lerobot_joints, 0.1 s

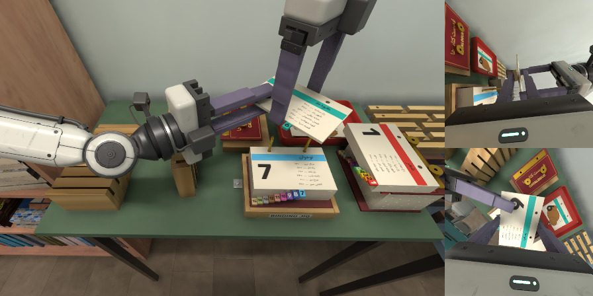R joints 129 29 -110 94 -57 89 15, 443 -128 197, 0 0 -100, 70 -72 0, 103. L joints 97 40 -117 128 135 34 40, 455 -75 190, 49 -87 0, 0 0 100, 26. Torso joints 256. Base. Head 0 50. Camera 147 0 421, 64 0 -77, 0 -100 0
{"right_j1.pos": 128.5, "right_j2.pos": 29.4, "right_j3.pos": -109.6, "right_j4.pos": 94.3, "right_j5.pos": -57.1, "right_j6.pos": 89.0, "right_j7.pos": 14.5, "right_grip.pos": 80, "left_j1.pos": 97.5, "left_j2.pos": 40.0, "left_j3.pos": -117.5, "left_j4.pos": 127.5, "left_j5.pos": 135.3, "left_j6.pos": 34.2, "left_j7.pos": 40.3, "left_grip.pos": 20, "t1.pos": 255.9, "forward.pos": 0.0, "left.pos": 0.0, "turn_left.pos": 0.0, "pan.pos": 0.1, "tilt.pos": 49.9}

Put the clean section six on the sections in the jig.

{"right_j1.pos": 128.6, "right_j2.pos": 29.3, "right_j3.pos": -109.6, "right_j4.pos": 94.3, "right_j5.pos": -57.1, "right_j6.pos": 89.0, "right_j7.pos": 14.6, "right_grip.pos": 80, "left_j1.pos": 97.4, "left_j2.pos": 44.6, "left_j3.pos": -118.1, "left_j4.pos": 130.7, "left_j5.pos": 133.1, "left_j6.pos": 33.1, "left_j7.pos": 40.3, "left_grip.pos": 20, "t1.pos": 255.9, "forward.pos": -0.1, "left.pos": 0.0, "turn_left.pos": 0.0, "pan.pos": 0.0, "tilt.pos": 49.9}
